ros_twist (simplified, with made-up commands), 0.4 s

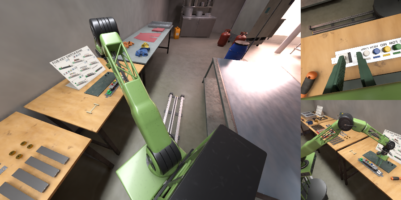R 901 -240 90, -47 -26 -85, -51 86 2, 28. Base. Camera -1 141 676, 50 -46 -74, -68 -74 0

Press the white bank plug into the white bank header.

twist: {linear: {x: -0.074, y: 0.134, z: 0.093}, angular: {x: 0.44, y: -0.77, z: -0.03}}
gripper: {position: 0.028}
cmd_vel: {linear: {x: 0.000, y: 0.000}, angular: {z: 0.000}}
